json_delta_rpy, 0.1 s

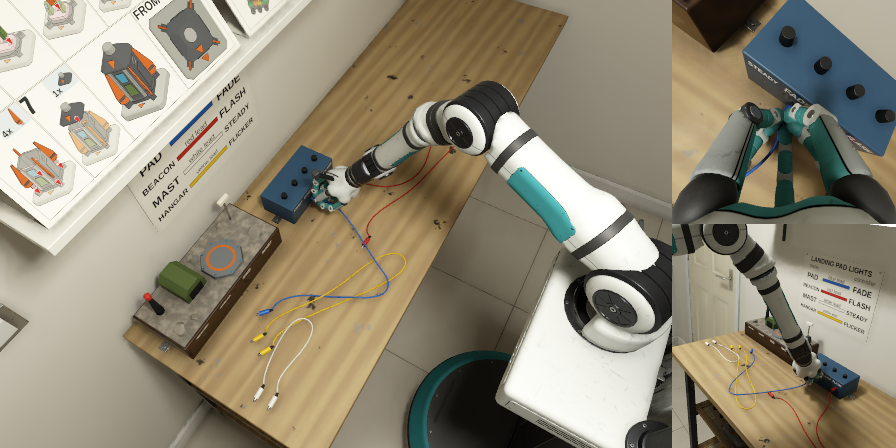R 761 -142 57, 61 21 -76, -13 -92 -37, 8, tips 0 -12 146, 10 -4 145, 7 9 146, -6 12 147, -11 -6 146. Base. Camera 265 502 1190, 31 -44 -84, -85 -52 -4

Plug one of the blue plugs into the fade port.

{"arm": {"position": {"x": 1.5, "y": 0.1, "z": 0.2}, "rotation": {"roll": 0.2, "pitch": -1.4, "yaw": -0.7}, "grip": 0.00}}
